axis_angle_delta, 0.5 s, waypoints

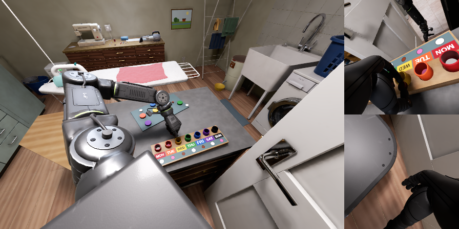R 41 -261 355, -49 -8 -87, 87 -2 -49, 81, tips 13 -10 103, 18 89 104, 3 90 105, -11 90 102, -24 88 86. L 332 315 849, 0 1 -100, 1 100 1, 6, tips 15 -25 90, 15 -51 91, 5 -37 56, -8 -34 50, -18 -34 45. Base. Head 48 47. Camera 104 61 1362, 46 51 -73, 74 -67 0

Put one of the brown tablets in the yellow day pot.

right position: 0.0 0.0 0.0; thumb: 0.0 0.0 0.0; index: 0.0 0.0 0.0; ring: 0.0 0.0 0.0
left position: 1.0 -4.2 0.0; rotation: -0.15 -0.13 -0.98 2.5; gripper: 0.0; thumb: 0.0 -0.2 -0.1; index: 0.1 0.3 -0.1; middle: 0.0 0.0 0.0; ring: 0.0 0.0 0.0; little: 0.0 0.0 0.0
base: 0.0 0.0 0.0
